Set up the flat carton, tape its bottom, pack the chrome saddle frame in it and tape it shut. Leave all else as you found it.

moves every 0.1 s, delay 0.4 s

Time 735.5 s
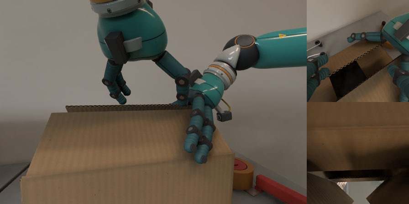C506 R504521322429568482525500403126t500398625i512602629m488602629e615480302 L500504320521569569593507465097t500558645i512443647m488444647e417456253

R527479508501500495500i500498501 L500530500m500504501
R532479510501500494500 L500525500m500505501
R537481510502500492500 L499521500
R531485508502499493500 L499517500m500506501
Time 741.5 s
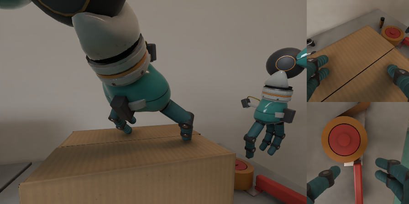C506 R573545352492598519592500540056t500462646i512536647m488536647e625464289 L501519320524566572593507463097t500558646i512443647m488443647e417469256

R501523499t500499500 Lt500501500
R500514501
R501506501 Lm500505501
R501501501500499500500
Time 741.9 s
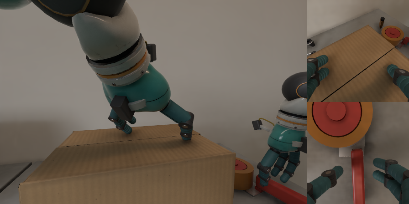C506 R576557345492598520592500540049t500467645i512533647m488533647e627464287 L501519321524566572593507463097t500558646i512443647m488443647e417469256

Rt500503500i500497500m500497500
Rt500505500i500495500m500495500
Ri500495500m500495500
Rt500505500i500495500m500495500
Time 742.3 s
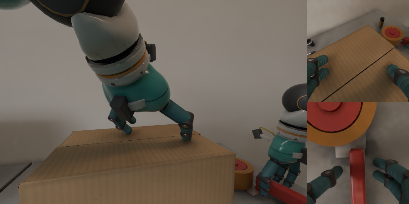C506 R577564344492598519592500540050t500466645i512533647m488533647e627469288 L501519321524566572593507463098t500558645i512443647m488443646e417469255

Rt500505500i500495500m500495500
Rt500505500i500495500m500495500
Rt500505500i500495500m500495500
Rt500505500i500495500m500495500
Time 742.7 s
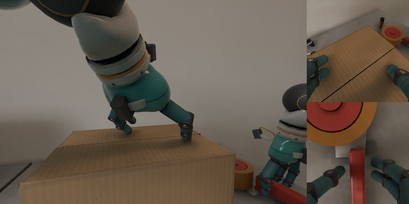C506 R577563344492598519591500541041t500470645i512529647m488528647e627468288 L501519321524566572593507463098t500558645i512443647m488443646e417469255

Rt500505500i500495500m500495500 Lm500504502
Rt500505500i500495500m500495500
Rt500505500i500495500m500495500
Rt500501500i500495500m500495500 Lt500502500
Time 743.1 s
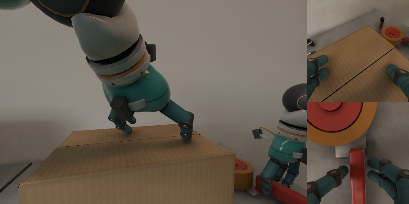C506 R577563344492598519591500541029t500476645i512523647m488523647e627468288 L501519321524566572593507463098t500558645i512443647m488443646e417469255

Rt500499500i500495500m500495500
Rt500504499i500498499m500498499
Rt500508497i500497498m500497498 Lm500504500
Rt500512496i500495498m500495498
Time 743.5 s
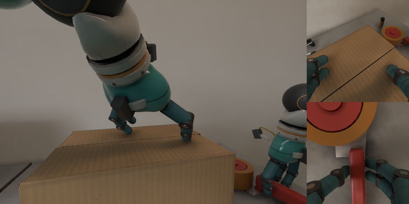C506 R577563344492598519591500541020t500481646i512518647m488518647e627468288 L502519320524566572593507463097t500558645i512443647m488443647e417469256

Rt500510496i500494498
Rt500509497m500494498
Lt500502501
hold
Lm500503501
R500499501 Lt500502500
R499486502502500501500
R498470505505500503500
R497462508507500503500
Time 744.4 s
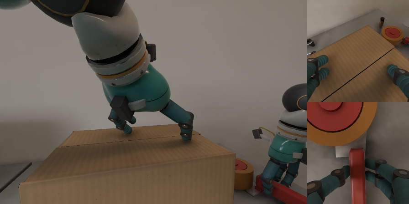C506 R577563344492598519591500541018t500482645i512517646m488517646e627468288 L501519320524566572593507463098t500558646i512443647m488444647e417469255

R496462510508500503500 Lm500503500
R495464512508500504500
R494464515507500504500 Lt500503499
R493466518507500504500i500497499m500492498e498485492
